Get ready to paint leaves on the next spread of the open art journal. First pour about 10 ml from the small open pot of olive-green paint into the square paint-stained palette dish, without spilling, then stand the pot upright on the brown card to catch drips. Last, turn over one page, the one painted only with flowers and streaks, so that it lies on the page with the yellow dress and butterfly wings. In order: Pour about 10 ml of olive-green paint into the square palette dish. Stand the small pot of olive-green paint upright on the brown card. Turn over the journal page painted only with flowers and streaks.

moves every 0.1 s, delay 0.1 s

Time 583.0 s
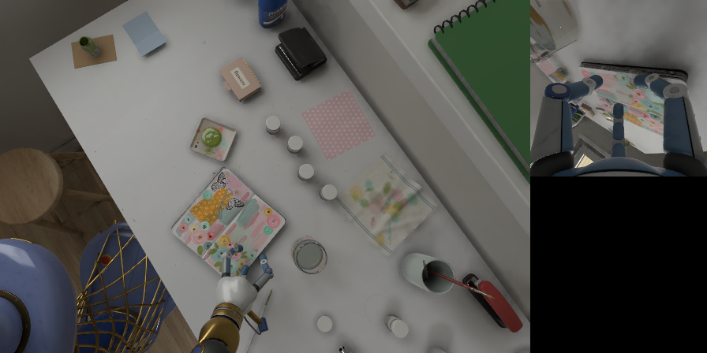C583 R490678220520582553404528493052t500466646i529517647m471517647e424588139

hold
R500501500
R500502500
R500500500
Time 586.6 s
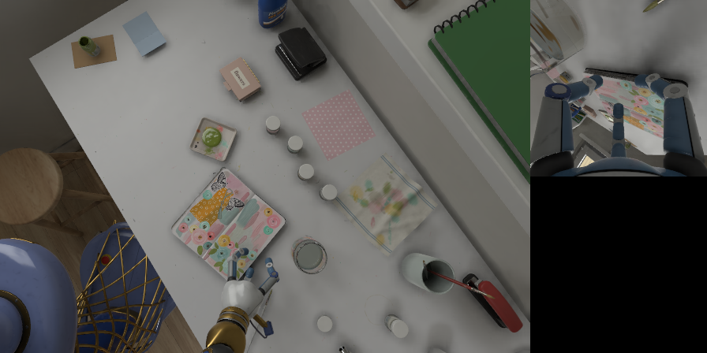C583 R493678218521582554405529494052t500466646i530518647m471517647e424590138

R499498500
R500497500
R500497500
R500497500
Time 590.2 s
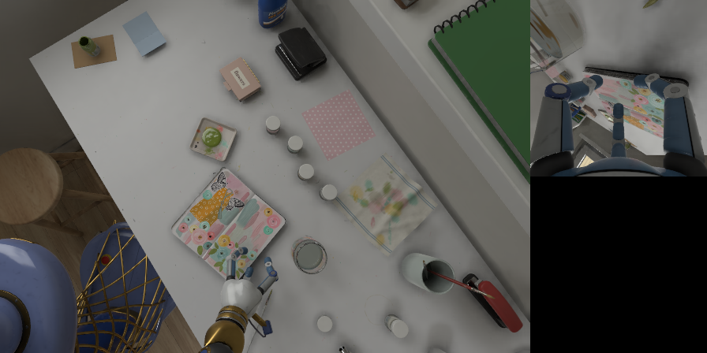C583 R493678219522582554405529494052t500466646i529517646m471517647e424590138

hold
hold
R499499500500499501500
hold
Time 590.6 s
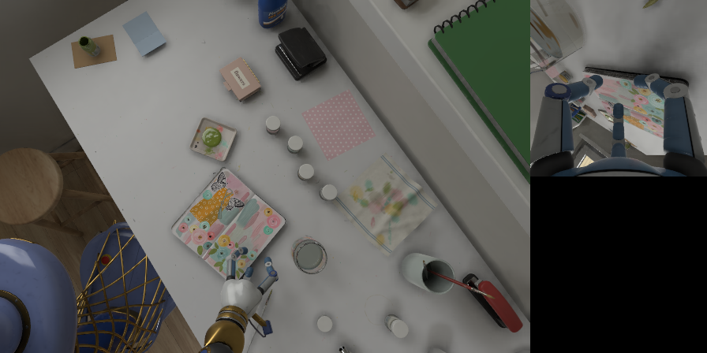C583 R493678219521582554404529493052t500466646i530516646m471517647e424590138

R500499501
R500498501
R500497500
R500496500
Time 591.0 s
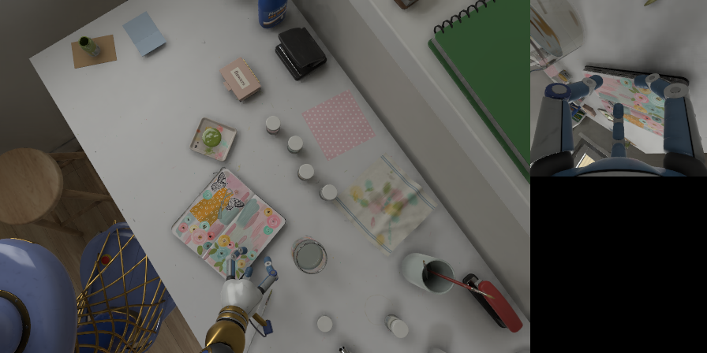C583 R493678219520582554404528493052t500466646i529517646m471517647e424590138

R500496500
hold
R500499500
hold
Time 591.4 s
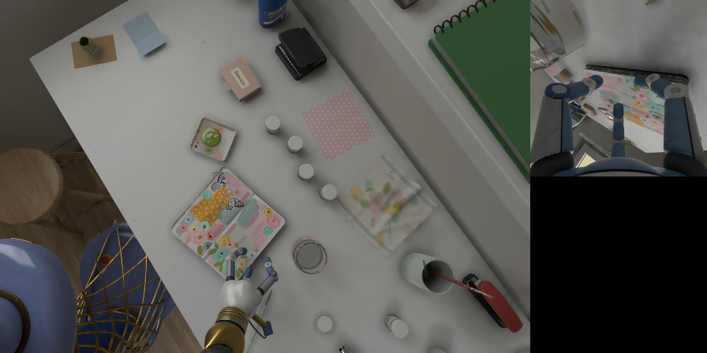C583 R493677219520582554404528493052t500466646i529517646m471517647e424589138

hold
R502501498
R504503496
R502504497
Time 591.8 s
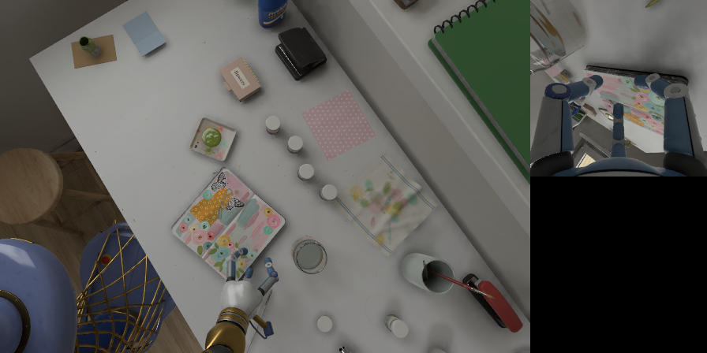C583 R493677218520582554404528493052t500466646i529517646m471517647e424590138

R500504500
R499503501
hold
hold
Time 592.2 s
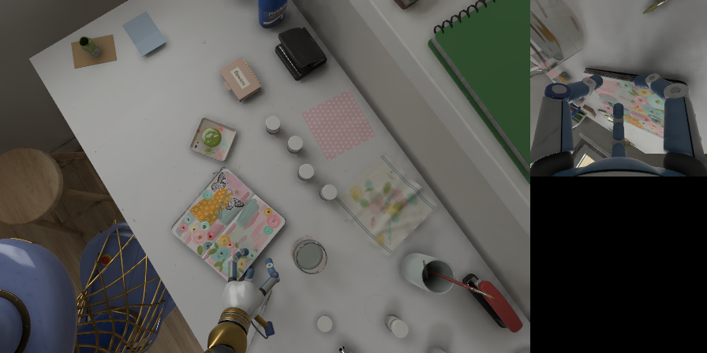C583 R493679218520582554404528493052t500466646i529517646m471517647e424591138

hold
hold
R499500501
hold
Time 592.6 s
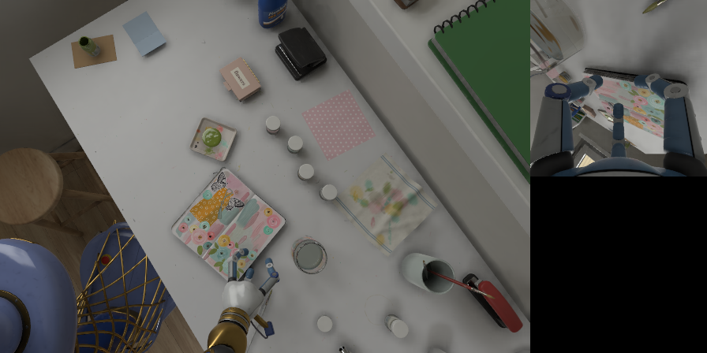C583 R493679218520582554404528493052t500466646i529517646m471517647e424591138

R499500501
R498499501
R498499502
R499500501
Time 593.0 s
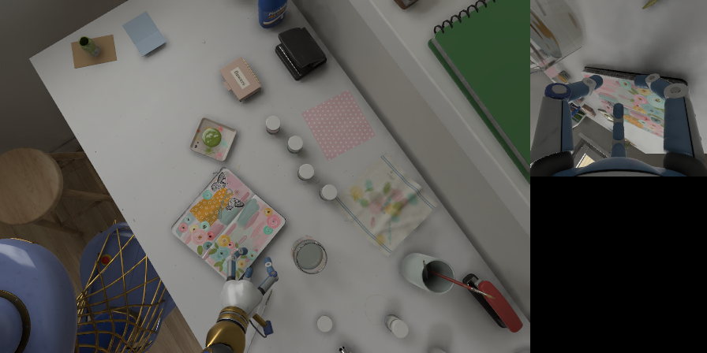C583 R493678219520582554404528493052t500466646i530517646m471517647e424590138

R500500500
hold
hold
hold
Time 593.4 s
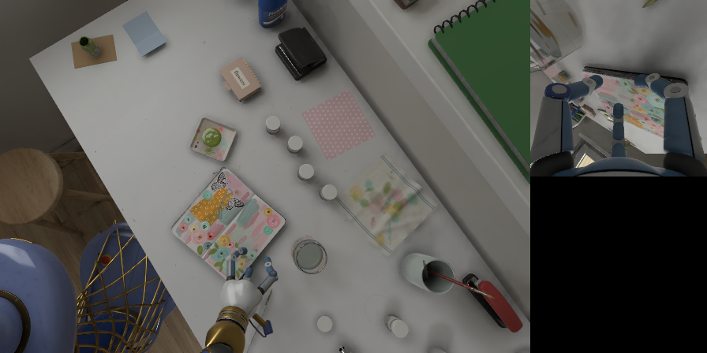C583 R493678219520582554404528493052t500466646i530517646m471517647e424590138

hold
Ri499501501
hold
R500500500499500499500
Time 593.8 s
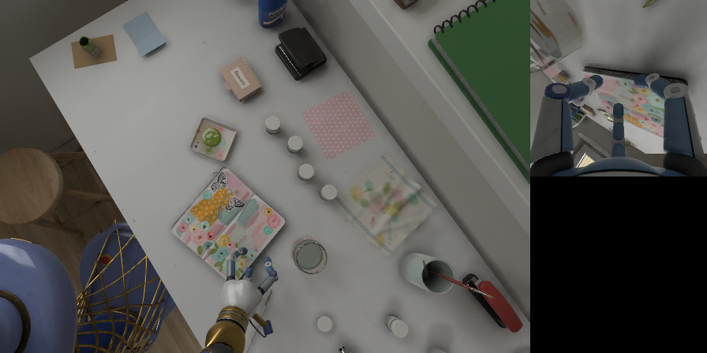C583 R493678219520582554404528493052t500466646i530517647m471517647e424590138

hold
R500499500
R500498500i500500499
R500497500
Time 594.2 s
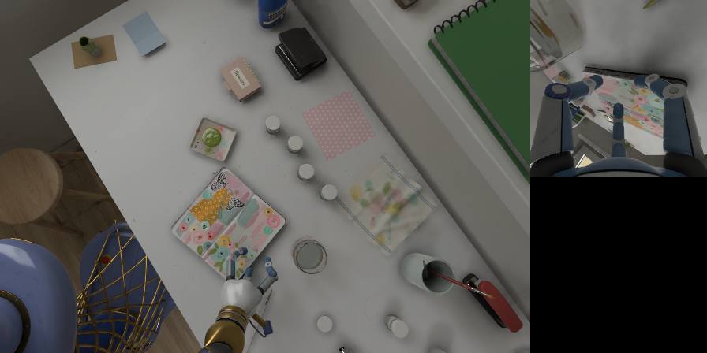C583 R493678218521582553405529493052t500466646i529517647m471517647e424589138

R500497500
R500497500
R499497500
hold
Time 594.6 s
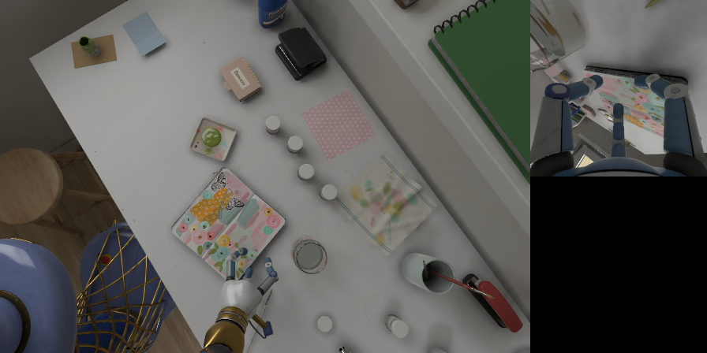C583 R493677218521582553405529493052t500466646i529517646m471517647e424589138

R500499501
hold
hold
R502502498
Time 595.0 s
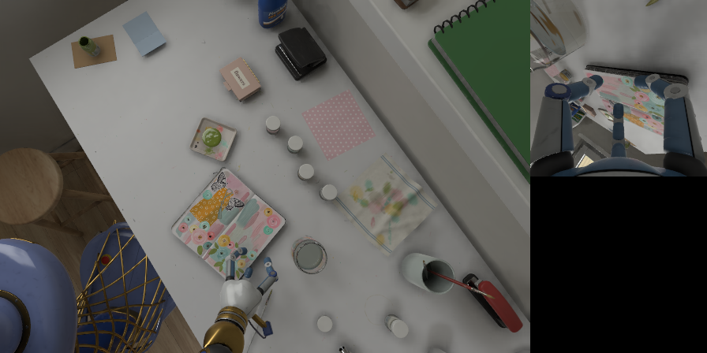C583 R493677219521582553405529493052t500466646i529517646m471517647e424588138

R504504497
R503504498
R500503500
R499502501
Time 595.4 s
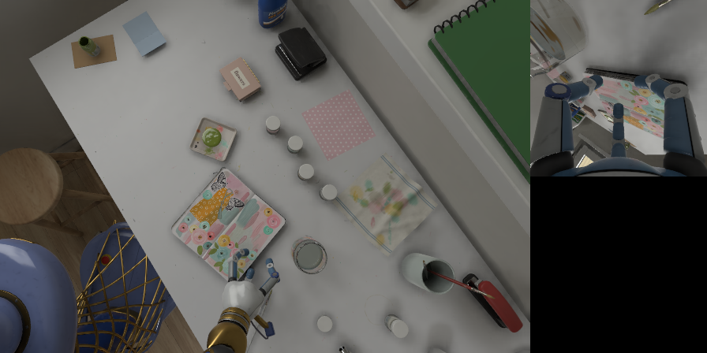C583 R494678218521582553405529493052t500466646i529517646m471517647e424590138

hold
R500500500
hold
hold
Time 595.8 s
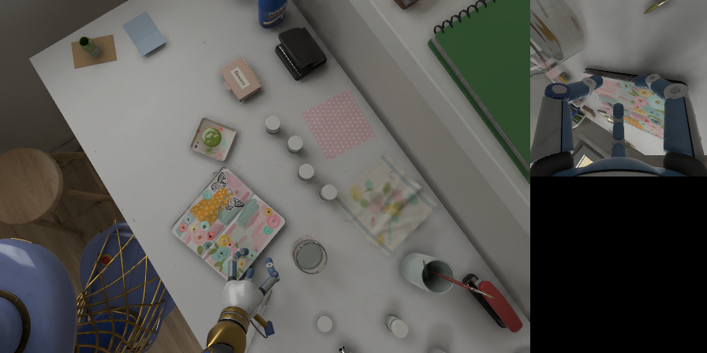C583 R493679218521582553405529493052t500466646i529517646m471517647e425590138

hold
R499500501
R498500501
R498500501
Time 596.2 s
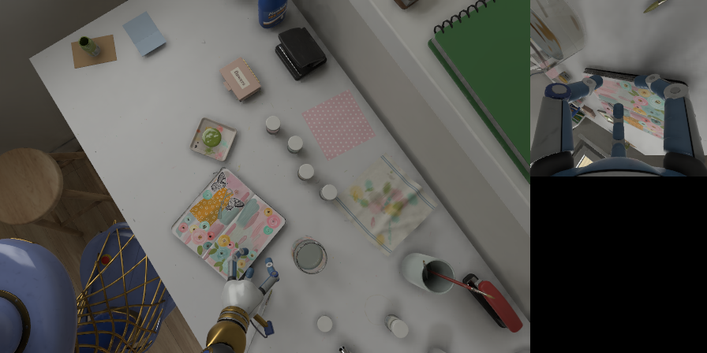C583 R493679218521582553405529493052t500466646i529517646m471517647e425590138

R499500501
R499500502
hold
R500500500
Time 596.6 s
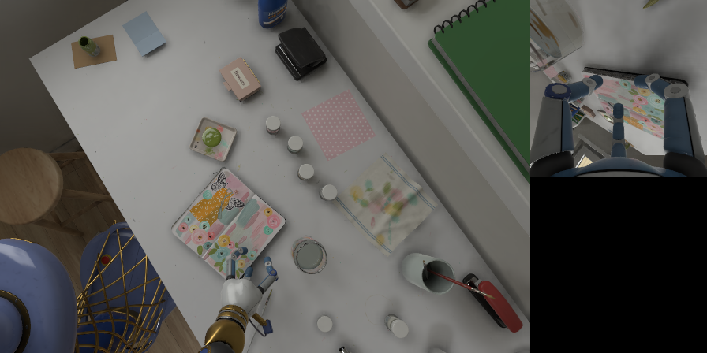C583 R493679219521582553405529493052t500466646i529517646m471517647e425590138

hold
hold
hold
hold
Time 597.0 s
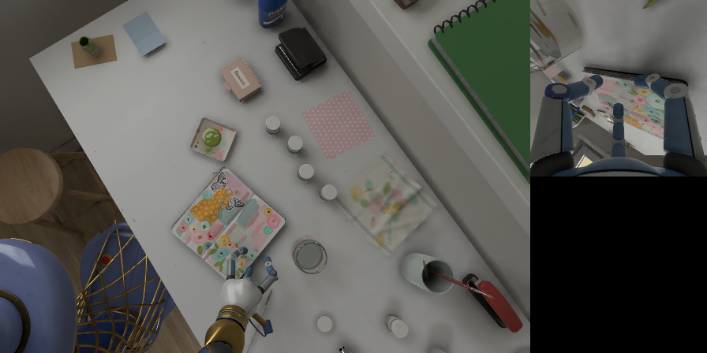C583 R493679219521582553405529493052t500466646i529517646m471517647e425590138

hold
R500499500
R499499500501501501500
R499499501
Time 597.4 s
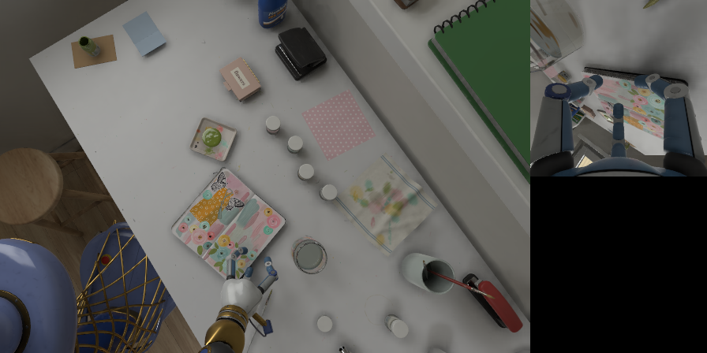C583 R493679219521582553404529493052t500466646i529517646m471517647e424590138

R499499501
R500498501
R500497500
R500497500i499500501
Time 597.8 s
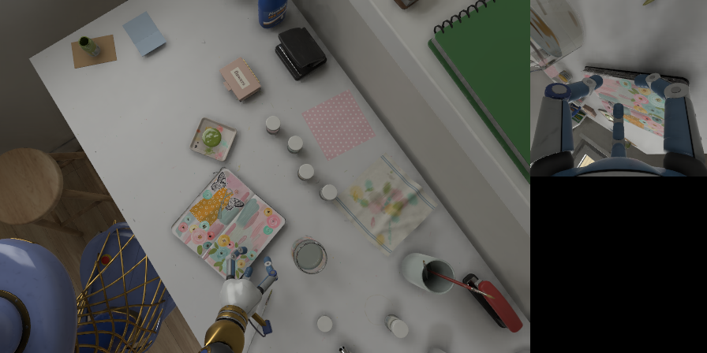C583 R493678219521582554404528494052t500466646i530517646m471517647e424589138

R499497500
R499496500
hold
Ri498500500
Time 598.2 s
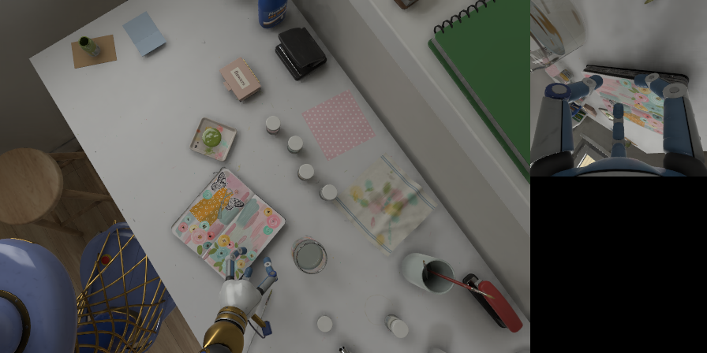C583 R492677219521582554404528494052t500466646i530517647m471517647e424588138

hold
Ri498501499
hold
R500499500
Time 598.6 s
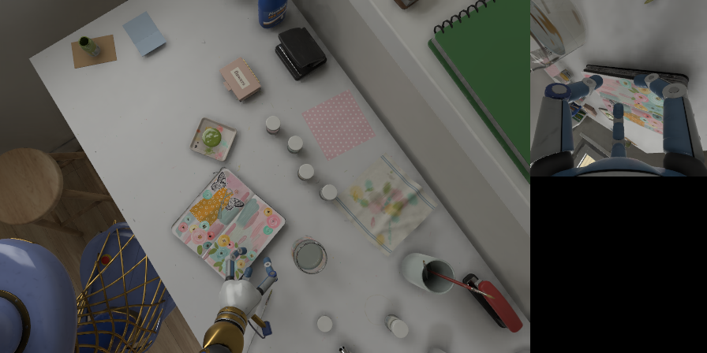C583 R492677219521582554404528494052t500466646i529517647m471517647e424589138

R500498500
hold
R500499501
hold
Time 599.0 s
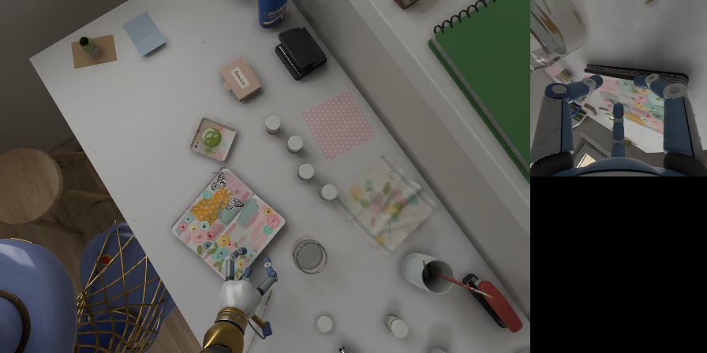C583 R492676219521582554404528494052t500466646i529517646m471517647e424588138

hold
R500499500i499501500
R500498500
hold
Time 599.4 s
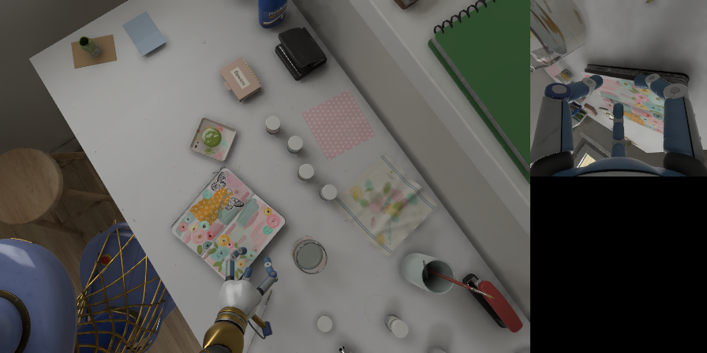C583 R492676219521582554404528494052t500466646i529517646m471517647e424588138

hold
hold
R500499500
R500498500i500500499
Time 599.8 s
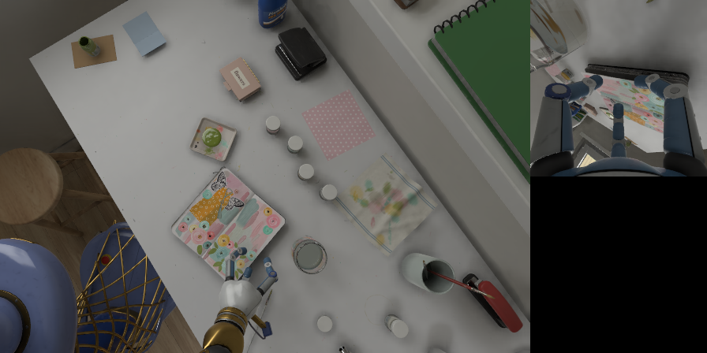C583 R492675219521582554404528494052t500466646i529517646m471517647e424588138

Ri501500500
hold
hold
R500499500
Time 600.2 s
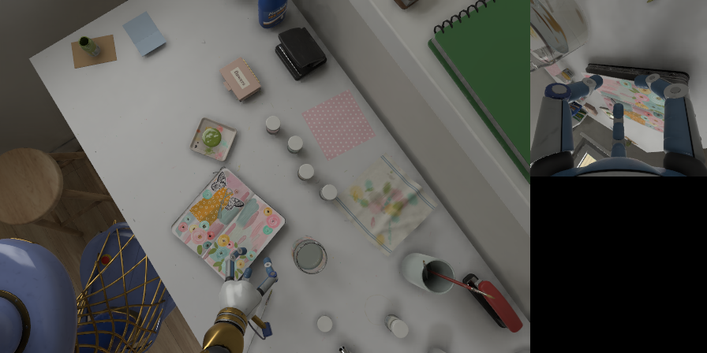C583 R492675219521582554404528494052t500466646i530517646m471517647e424588138

hold
R500499500
hold
hold
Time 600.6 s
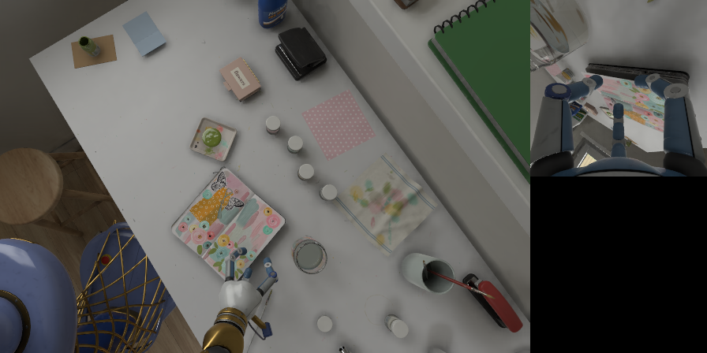C583 R492675219521582554404528494052t500466646i530517646m471517647e423588138

hold
R499497501
R498494501
R498490502
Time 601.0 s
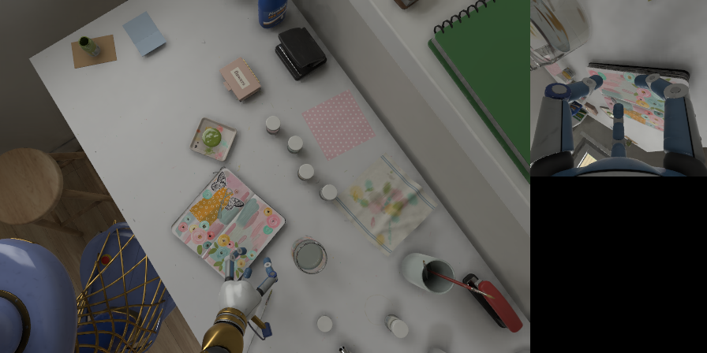C583 R492674219521582554404528494052t500466646i530517646m471517647e423587138

R497487503
R495485504
R494483505
R493483506
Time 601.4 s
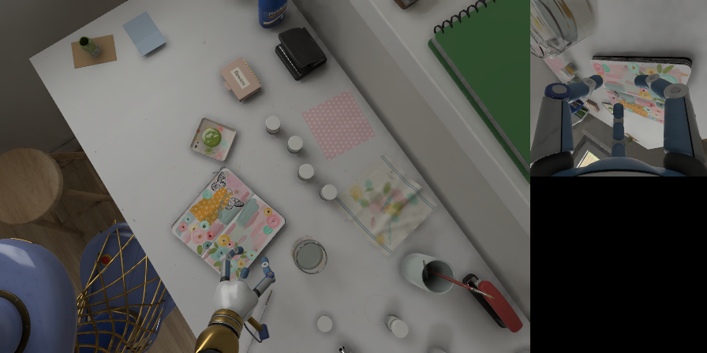C583 R490667221521582554404529494052t500466646i530517646m471517647e421582138

R492484507
R491484508
R492486507
R494492504
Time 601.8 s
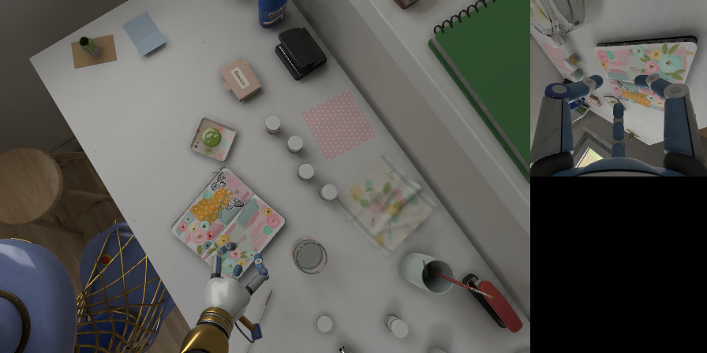C583 R486660224521582553404529494052t500466646i530517646m471517647e419576139

R498497502
hold
hold
R504509496
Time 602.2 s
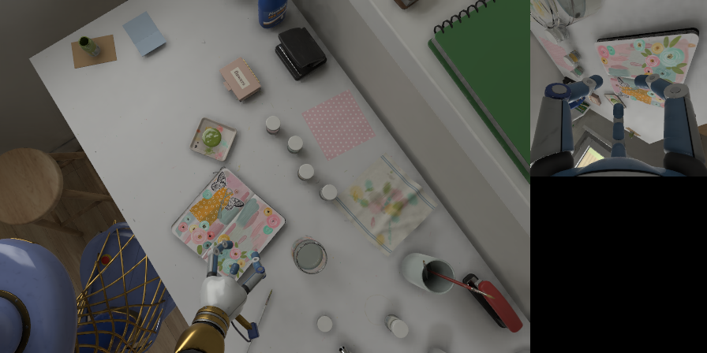C583 R486660224521582554404528494052t500466646i530517646m471517647e419575140

R509519492
R514528489
R515532487
R512527489
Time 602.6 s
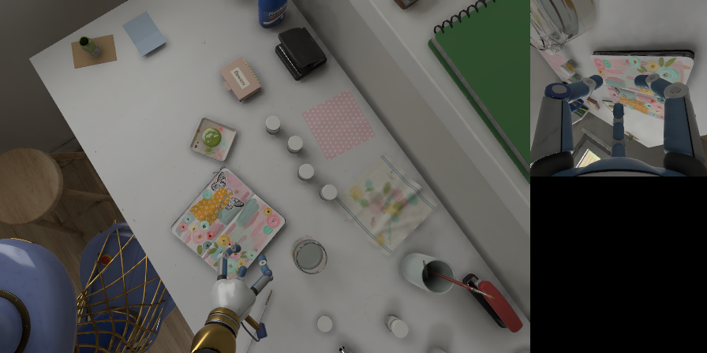C583 R491671220520582554404528494052t500466646i530517646m471517647e422585138

R508519492
R504510496
hold
hold
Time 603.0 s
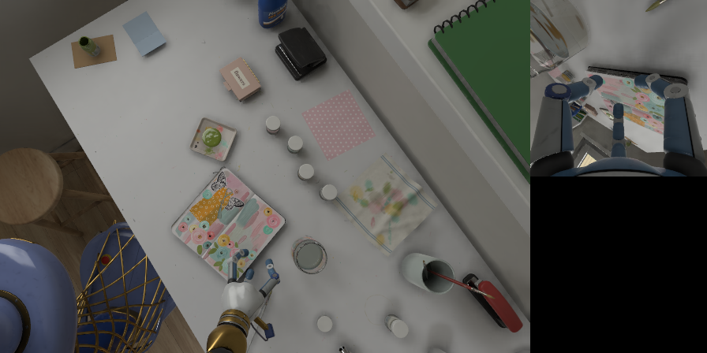C583 R494676218521582554404528494052t500466646i530517646m471517647e424589138

hold
hold
R500502500
R500504500
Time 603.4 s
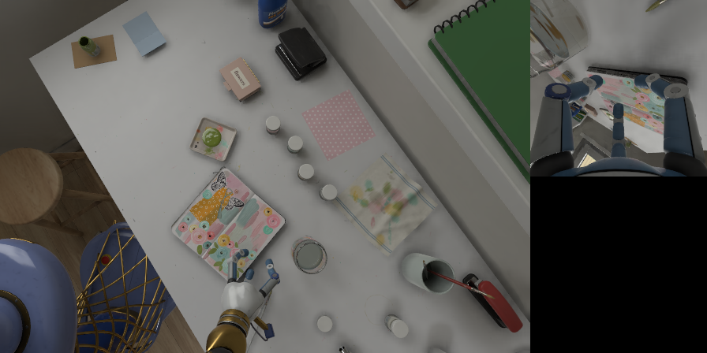C583 R494676218521582554404528494052t500466646i530517646m471517647e424589138

R500505500
R500504500
R500503500
hold
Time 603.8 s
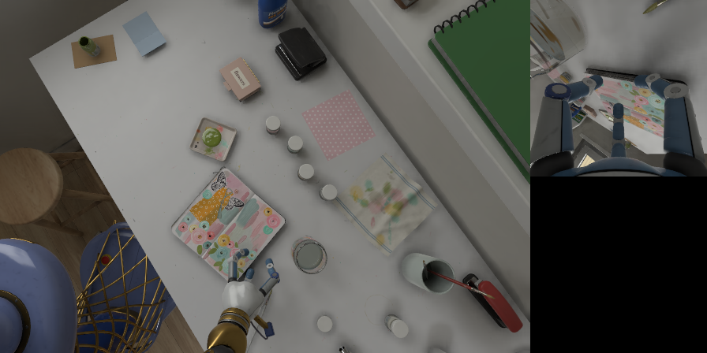C583 R494678218521582554404528494052t500466646i530517646m471517647e424590138

hold
hold
R499500501
hold
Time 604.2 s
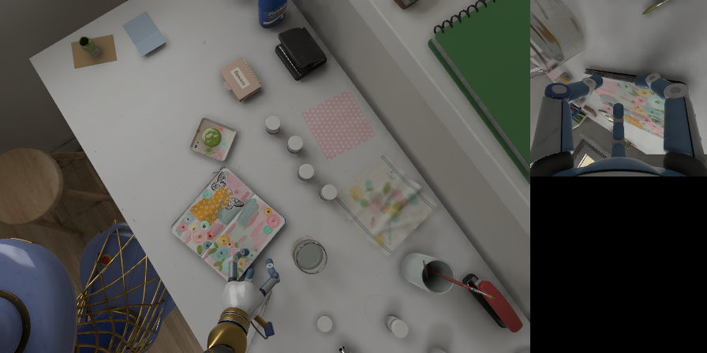C583 R493678218521582554404528494052t500466646i530517646m471517647e424590138

R499499501
R498499501
R498500501
R499500501
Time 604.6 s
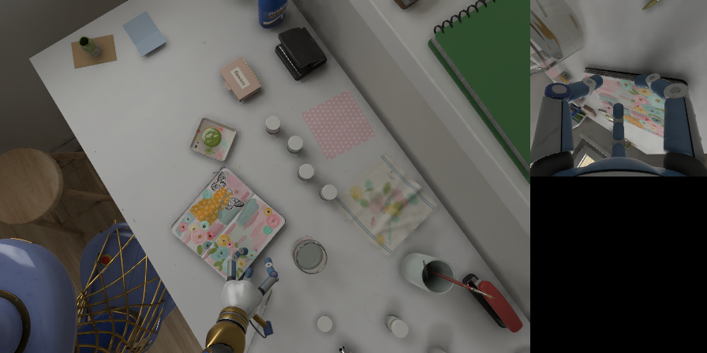C583 R493678218521582554404528494052t500466646i530517646m471517647e424590138

R499500501
R498500501
R498500501
R499499502i499500500
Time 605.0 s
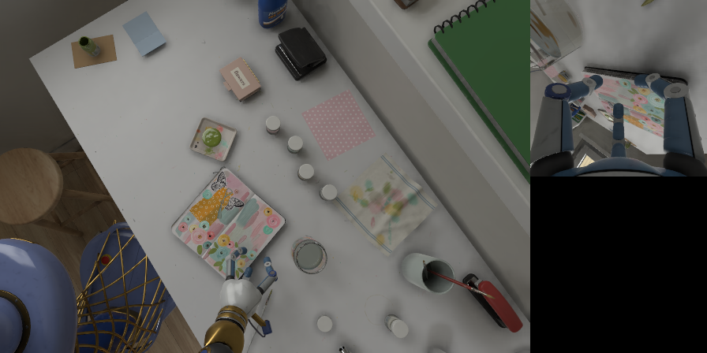C583 R492678219521582554404528494052t500466646i530516646m471517647e424589138

R500500500
hold
hold
hold
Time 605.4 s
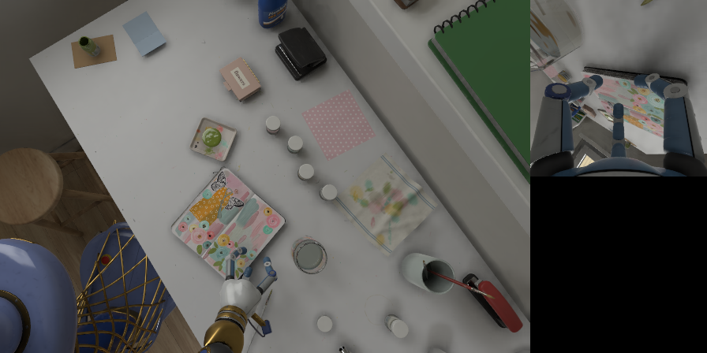C583 R492679219521582554404528494052t500466646i530517646m471517647e424589138

hold
hold
R500499501
hold
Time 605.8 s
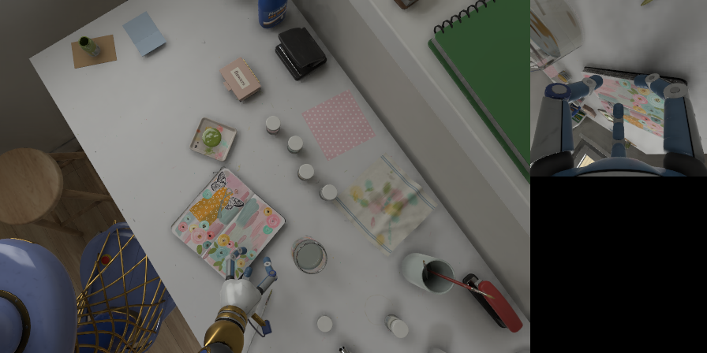C583 R492678219521582554404528494052t500466646i530517646m471517647e424589138

hold
R499499500
R499497500
R500496501
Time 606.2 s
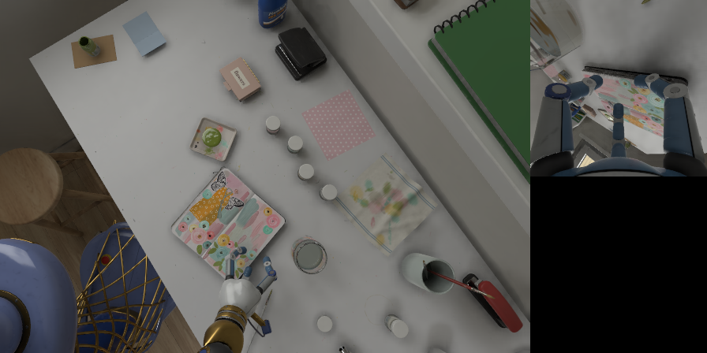C583 R492678219521582554404528494052t500466646i529517646m471517647e424589138

R500497501
R500497500
hold
hold
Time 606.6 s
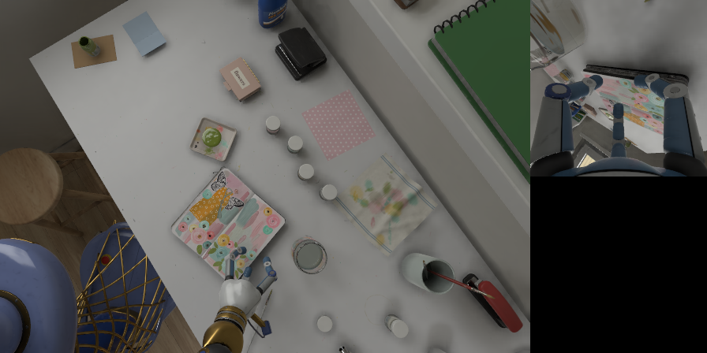C583 R492677219521582554404528494052t500466646i529517646m471517647e424588138

hold
R499497501
R499494501
R498490501
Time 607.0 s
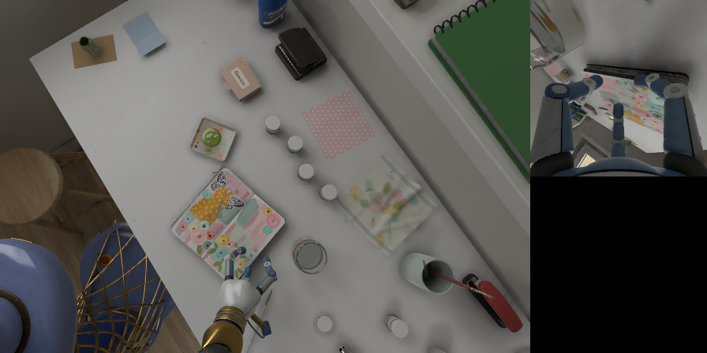C583 R492675219521582554404528494052t500466646i530516646m471517647e424587138

R497486502
R496482504
R494481506i500501500
R492481507
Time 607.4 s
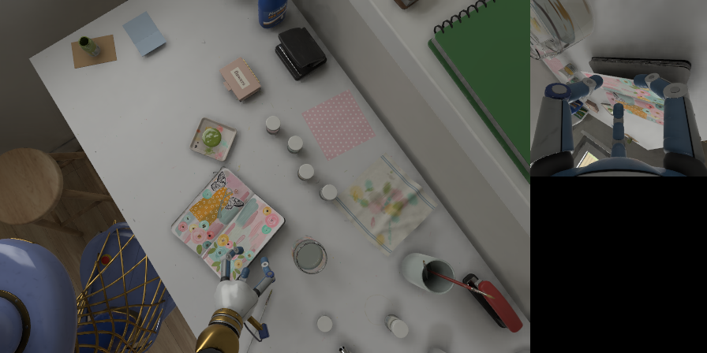C583 R490668221521582553404529494052t500466646i530516646m471517647e421582139

R491481508i499502500
R490482508500499500500
R491484508
R494491506500500500500
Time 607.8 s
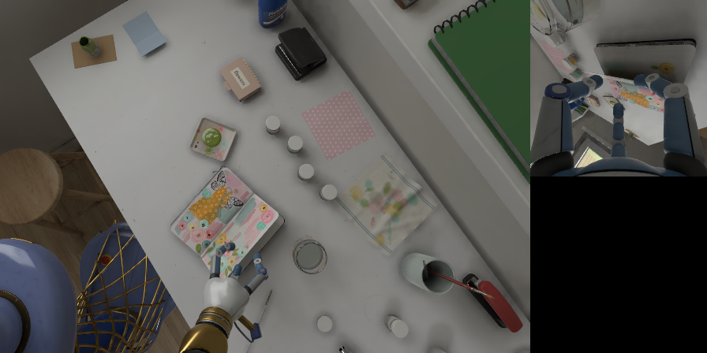C583 R486660224521582553405529493052t500466646i529517646m471517647e419575140

R498497502
hold
hold
R496496503i500501501
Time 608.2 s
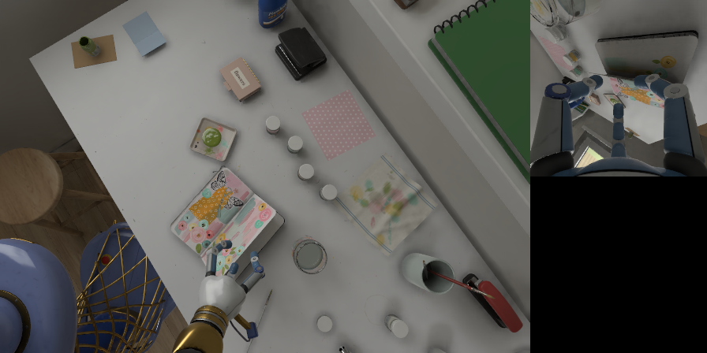C583 R485660224521582553404529493052t500466646i529517646m471517647e418575140

R492492507
R489489510
R486489512
R484490514
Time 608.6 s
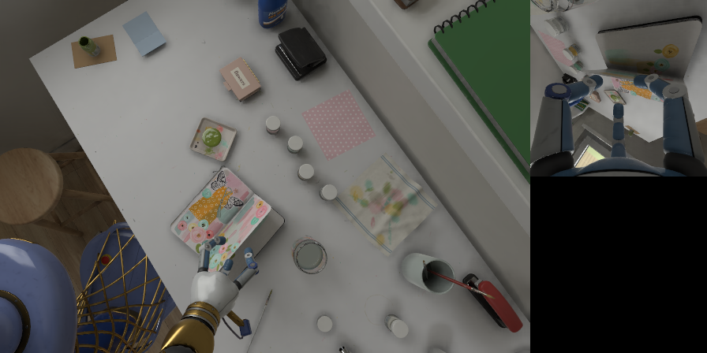C583 R481655228521582553405529493051t500466646i529517647m471517647e416569142

R482492515i501502500
R482494516i501501500
R482496516i501500500
R482498515i500499500
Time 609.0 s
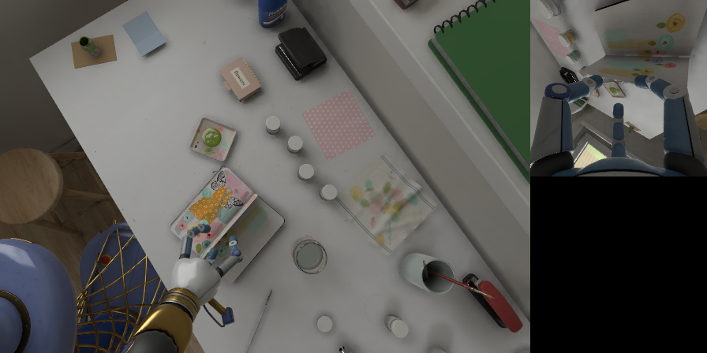C583 R473653235521582553405529494052t500466646i529518647m471517647e414562146

R483501515
R484503514
R485504512
R491502507
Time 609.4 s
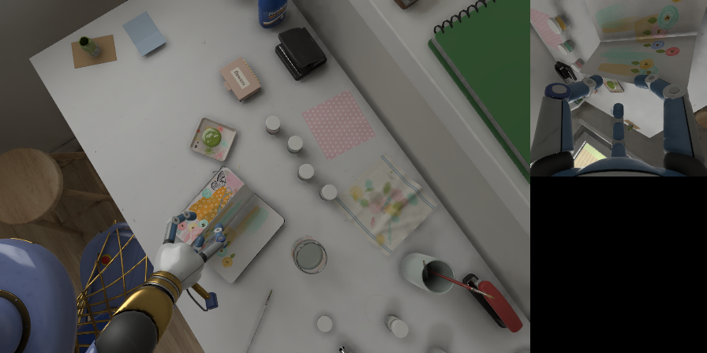C583 R466654241521582553404529494052t500466646i529517647m471517647e413557152

R497501502
hold
hold
hold
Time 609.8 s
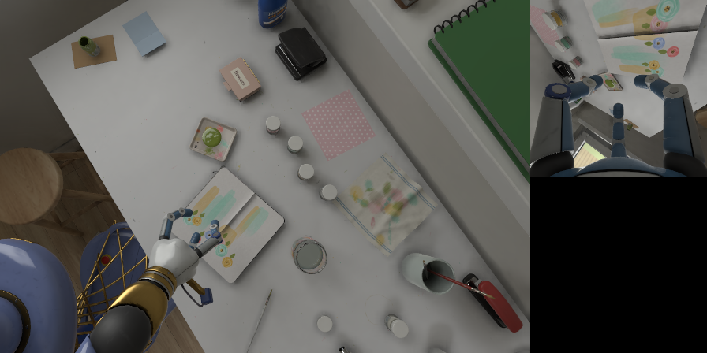C583 R465654242521582554404529493052t500466646i529517647m471517647e413557153

R500491501t500495500i504502500m496503500
R499482500t500490500i509505500m491506500
R498477496t500485500i513508500m487508500
R498474492t500483500i516509500m485509500
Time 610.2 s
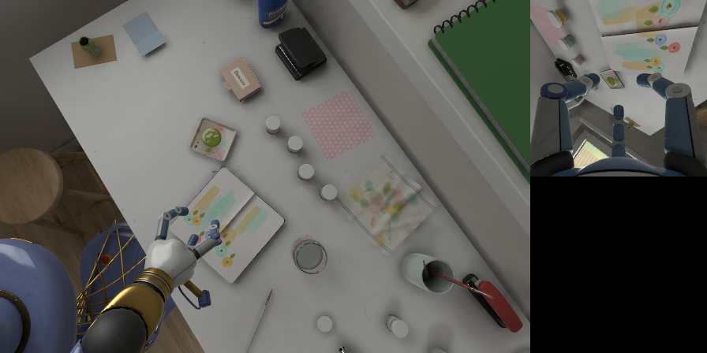C583 R464647241521582553405529494070t500456647i537521647m463522647e410555150

R499474489t500486500i513508500m487507500
R500476488i509505499
R500480489
R500485492
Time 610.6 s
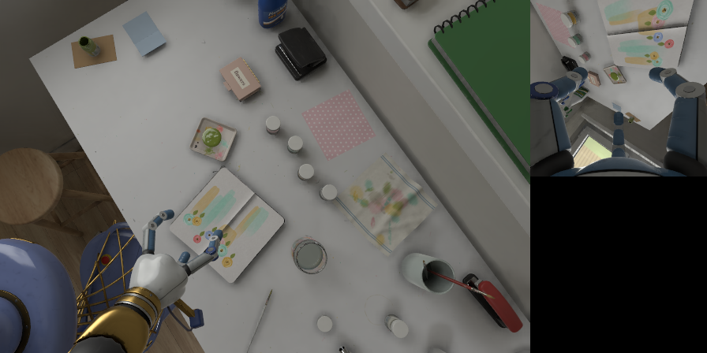C583 R464637236521582553404529494098t500443647i550529647m451528647e403554144

R500492496
hold
hold
hold
